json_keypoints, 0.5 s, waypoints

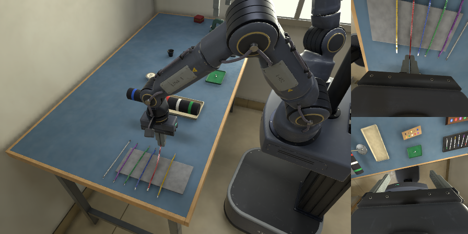R 437 -77 358, 0 0 -100, 0 -100 0, 110. L 440 400 65, 0 0 -100, 98 21 0, 3. Camera 110 818 709, 38 -60 -70, -87 -50 -5
{"right": {"points": [436.8, -76.5, 477.5, 436.4, -11.7, 357.4, 436.6, -141.7, 357.6]}, "left": {"points": [440.0, 399.9, 184.6, 451.2, 402.4, 64.6, 429.1, 397.7, 64.6]}}

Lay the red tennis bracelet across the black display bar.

{"right": {"points": [436.6, -76.7, 477.5, 436.4, -11.8, 357.4, 436.6, -141.8, 357.5]}, "left": {"points": [444.9, 388.2, 280.2, 455.0, 390.0, 160.3, 435.3, 386.3, 160.2]}}
